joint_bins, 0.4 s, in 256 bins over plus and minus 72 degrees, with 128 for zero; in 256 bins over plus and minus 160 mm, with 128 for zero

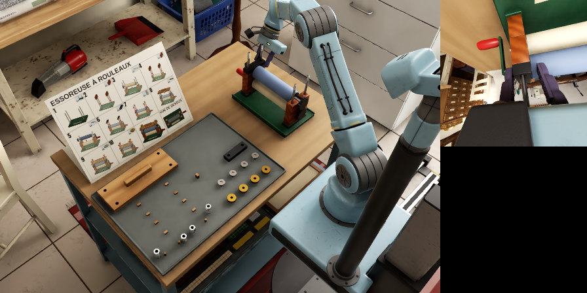R joints 21 50 -12 72 8 92 20, 621 -199 141, 1 48 -88, -100 2 0, 36. Torso joints 498. Base. Camera -168 756 1168, 45 -43 -78, -69 -72 0

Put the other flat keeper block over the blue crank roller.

133 129 128 115 119 143 124 126 128 128 128 128
